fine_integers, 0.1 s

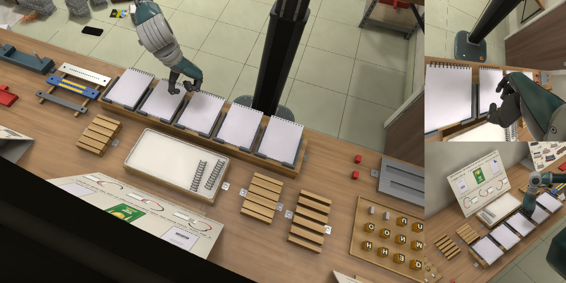R 459 -202 144, 37 -2 -93, -72 63 -30, 15, tips 17 26 107, 18 69 108, 7 43 74, -10 40 66, -22 39 59. Base. Camera 935 83 817, -46 -18 -87, -38 93 1
45866,-20192,14368,-12019,25189,-2554,1535,1745,2570,10672,1751,6869,10755,661,4340,7440,-1036,4011,6616,-2166,3902,5945,0,0,0

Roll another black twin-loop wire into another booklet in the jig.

50744,-22611,13974,-8263,26630,-1826,1531,1754,2547,10673,1753,6875,10751,662,4342,7408,-1045,4018,6635,-2132,3915,5861,0,1,0
